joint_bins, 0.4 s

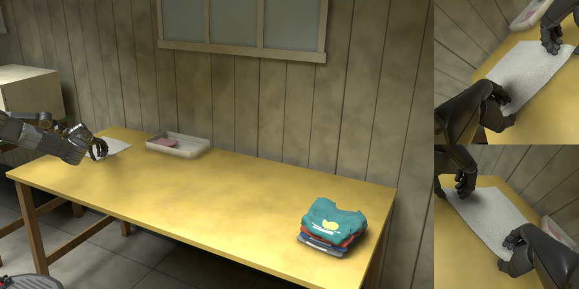R joints 53 19 -67 73 25 -57 46, 598 -62 17, 7 1 -100, 98 19 7, 28, tips 15 24 124, 21 67 126, 4 68 125, -13 68 122, -28 72 109. L joints 59 28 -73 70 43 -44 32, 616 134 17, 6 -2 -100, -95 31 -7, 26, tips 15 -25 124, 22 -66 126, 4 -67 126, -12 -68 122, -27 -70 109. Torso joints 336. Base. Camera -735 -1627 905, 78 48 -39, 52 -85 -2

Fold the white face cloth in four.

129 126 128 122 129 130 126 38 128 132 128 128 122 127 128 123 128 128 122 128 128 122 128 129 126 128 124 130 129 126 32 128 126 128 128 133 127 128 132 127 128 134 128 128 134 128 128 128 128 128
